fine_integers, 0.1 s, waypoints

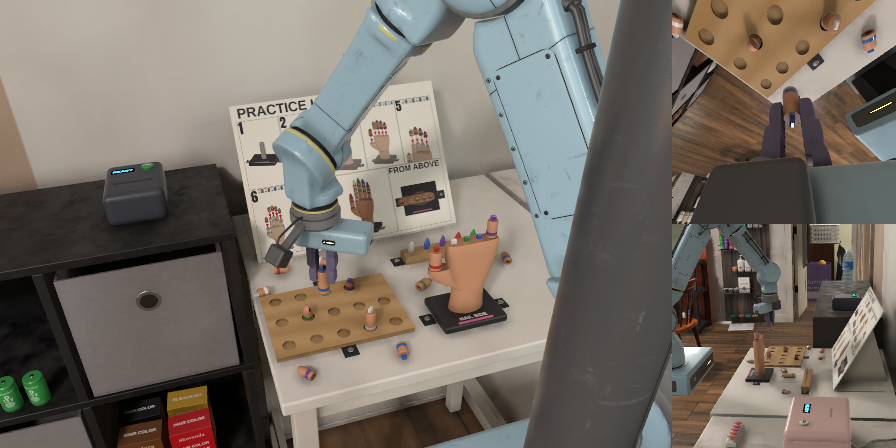R 429 210 133, 1 0 -100, -55 -84 -1, 14. Base. Camera -216 359 608, 83 -23 -51, -28 -96 -3
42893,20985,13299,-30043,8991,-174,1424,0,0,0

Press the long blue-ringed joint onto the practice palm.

42878,15511,17499,-29160,11435,-67,471,0,56,1
